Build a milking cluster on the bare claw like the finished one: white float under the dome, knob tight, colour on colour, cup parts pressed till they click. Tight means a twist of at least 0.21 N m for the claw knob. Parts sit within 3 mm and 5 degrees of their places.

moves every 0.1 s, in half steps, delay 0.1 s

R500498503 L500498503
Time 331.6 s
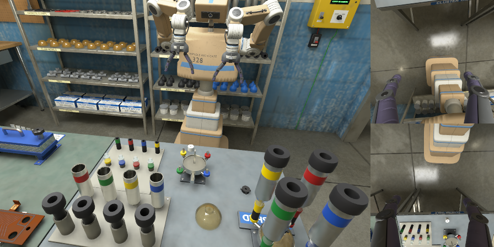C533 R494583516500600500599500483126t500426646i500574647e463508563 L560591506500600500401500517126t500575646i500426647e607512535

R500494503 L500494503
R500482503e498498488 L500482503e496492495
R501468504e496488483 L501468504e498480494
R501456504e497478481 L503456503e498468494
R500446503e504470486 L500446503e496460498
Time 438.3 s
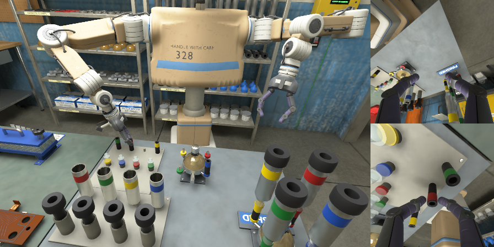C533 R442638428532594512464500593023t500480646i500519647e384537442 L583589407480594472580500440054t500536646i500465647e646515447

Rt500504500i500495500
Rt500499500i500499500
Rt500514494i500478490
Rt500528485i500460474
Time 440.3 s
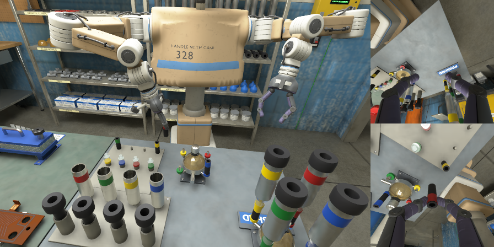C533 R487608417531594514461499592012t500485644i500514645e415523413 L584589407480594472580500440054t500536646i500465647e646515447

R607486475
R607492475499498498500e605492479
R606500476
R604510475
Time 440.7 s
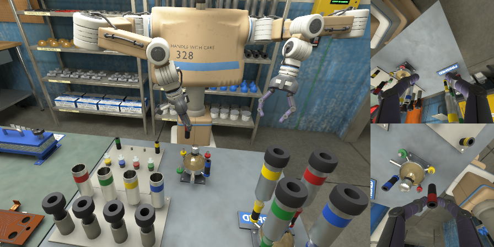C533 R510606412531594514461500592012t500485644i500514645e437522407 L584589407480594472580500440054t500536646i500465647e646515447

R581528481
R555542485499500498500
R528544492
R506536498
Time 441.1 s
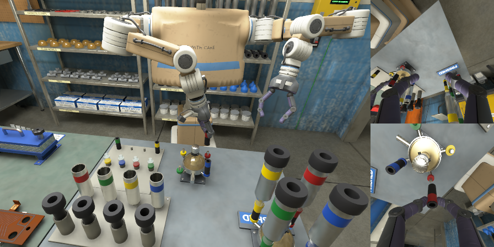C533 R528611407531594514460499592012t500485644i500514645e455526406 L584589407480594472580500440054t500536646i500465647e646515447

R496522501
hold
hold
hold
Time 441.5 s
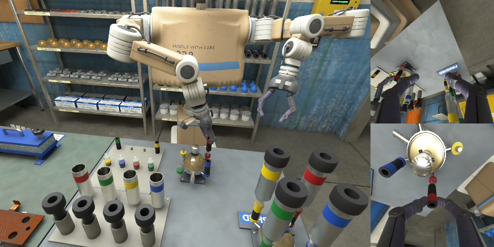C533 R529617407531594514460500592012t500485644i500514645e457529406 L584589407480594472580500440054t500536646i500465647e646515447

hold
hold
R494498502
hold
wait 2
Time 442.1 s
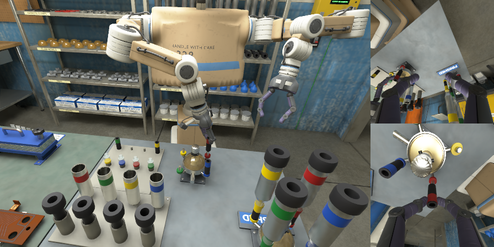C533 R529617407531594514460500592012t500485644i500514645e457529406 L584589407479594472580500440054t500536646i500465647e646515447

R498504504503500503500
R500510506504500505500
R500514503
R498514501
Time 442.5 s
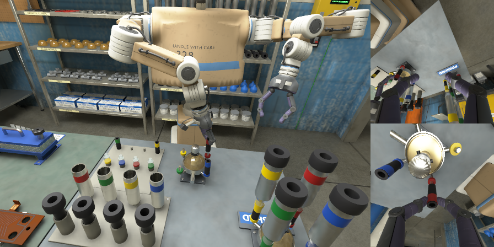C533 R529618407530594515460498592012t500485644i500514645e458530407 L584589407479594472580500440054t500536646i500465647e646515447

R498516501500500500500
R497514503
R497514503
R497514503
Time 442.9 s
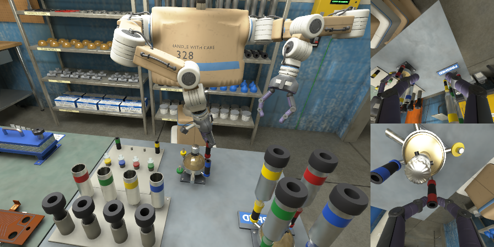C533 R529622407529594516460497592012t500485644i500514645e459532407 L584589407479594472580500440054t500536646i500465647e646515447

R498516501
R498516501
R497518503
R495522504
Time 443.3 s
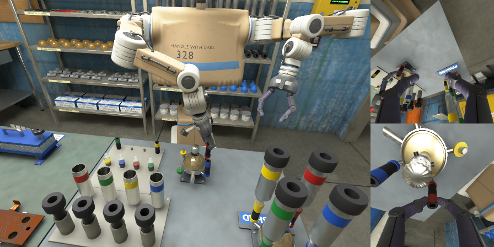C533 R529624407530594516460498592012t500486644i500514645e460534407 L584589408479594472580500440054t500536646i500465647e646515447

R495524504
R495526504
R495526504
hold
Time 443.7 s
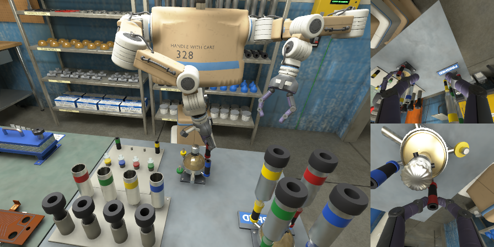C533 R529625407530594516460498592012t500487643i500515645e460535407 L584589408479594472580500440054t500536646i500465647e646515447

hold
R494510505
R494500505
R495496504
R495494504
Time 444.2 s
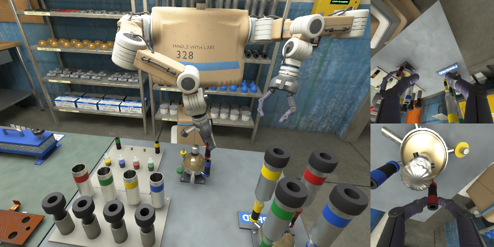C533 R529625407530594516460497592012t500487643i500515645e460535407 L584589407479594472580500440054t500536646i500465647e646515447

R495494504
R495494504
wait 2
R495496504t500519491i500470484
R495498504t500500499i500499500
Rt500498500i500502500
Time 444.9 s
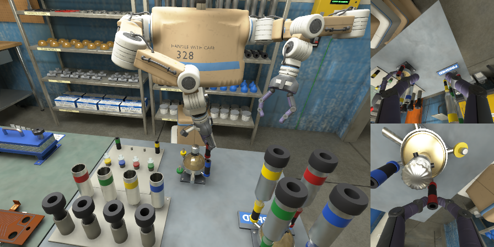C533 R529625407529594515460498592012t500486644i500515646e460534407 L584589407479594472580500440054t500536646i500465647e646515447

R497492503t500497500i500504500
R497470503t500491501i500512500
R494446502t500487501i500512500
R474436506500496500500t500491501i500509500
